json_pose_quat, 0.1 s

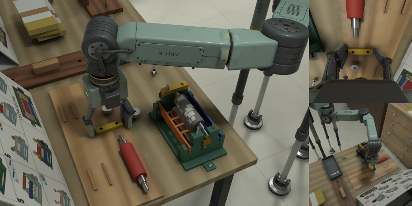R 817 -143 806, 0 0 -100, 92 -39 0, 77. Camera 1224 328 1514, -54 -44 -72, -65 76 2
{"arm": {"position": [0.817, -0.143, 0.806], "rotation": [0.001, 0.834, 0.552, 0.001], "gripper": 0.077}}

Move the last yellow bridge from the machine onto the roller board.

{"arm": {"position": [0.817, -0.143, 0.809]}}
